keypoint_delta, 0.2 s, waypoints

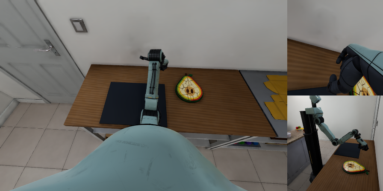R 114 619 630, 0 100 0, 52 0 85, 26, tips 22 25 128, 22 88 131, 8 52 90, -13 48 79. Base. Camera 1574, 0 83 55, 100 0 0

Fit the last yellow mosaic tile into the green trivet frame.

R490500502498500496503500503t500500500i500500500m500500500r500500500 B500500500
